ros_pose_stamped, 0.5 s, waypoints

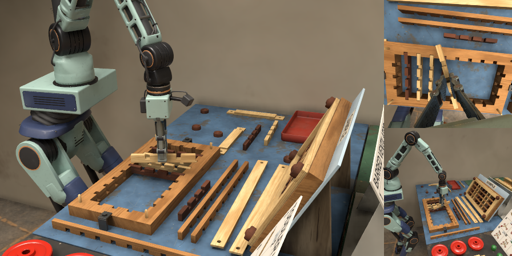R 420 -215 98, 0 0 -100, 25 -97 0, 11. Base. Camera 871 -1296 658, -29 88 -38, 95 30 -3
pose: {position: {x: 0.4196, y: -0.2147, z: 0.0976}, orientation: {x: -0.992, y: -0.126, z: 0.002, w: 0.002}}
gripper: {position: 0.0111}
base: {forward: 0.0000, left: 0.0000, turn_left: 0.000}

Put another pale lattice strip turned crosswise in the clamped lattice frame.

pose: {position: {x: 0.3760, y: -0.3127, z: 0.0894}, orientation: {x: -0.999, y: 0.038, z: 0.003, w: 0.000}}
gripper: {position: 0.0004}
